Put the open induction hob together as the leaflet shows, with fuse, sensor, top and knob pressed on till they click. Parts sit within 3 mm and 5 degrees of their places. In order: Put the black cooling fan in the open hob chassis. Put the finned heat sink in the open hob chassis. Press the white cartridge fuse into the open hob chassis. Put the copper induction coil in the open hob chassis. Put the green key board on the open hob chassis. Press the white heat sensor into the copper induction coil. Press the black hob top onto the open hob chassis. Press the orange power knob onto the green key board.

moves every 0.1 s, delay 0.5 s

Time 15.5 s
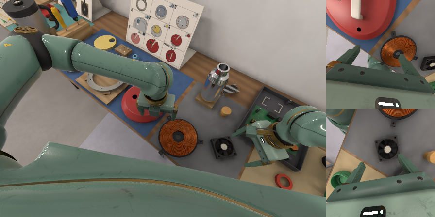C562 R567627277474597495484501599094e635558231 L495622307500600501598500482110e424555317

hold
hold
hold
R497506502
R495513504501499500500
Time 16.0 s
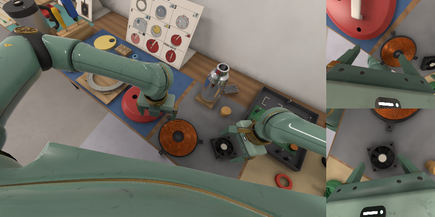C562 R563638281475597495483500599094e630567237 L495623307500600501598500482110e424556317

R496516502
R499515500
R500508500500500500500
R500502500
hold
hold
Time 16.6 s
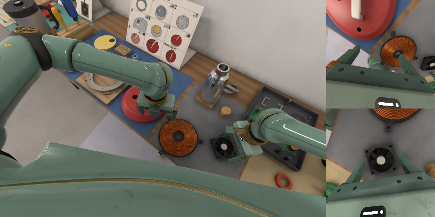C562 R561641282475597496482500598094e629569238 L495623307500600501598500482110e424556317

R500500499500500500460
R500500499500500500460
R500499500500500500460
R500499500500500500490
R500492500500500500490
R500479500500500500490
